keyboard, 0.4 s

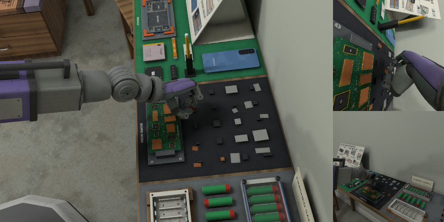R -12 866 625, 51 79 -34, 60 -4 80, 0, tips 18 37 104, 19 60 104, 7 34 78, -8 29 70, -17 31 62. Base. Camera 908, -8 81 59, 99 10 0

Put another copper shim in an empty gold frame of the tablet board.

> a42 s16 e16 middle 0 -1 -2 ring 0 1 -1 little 0 0 -1
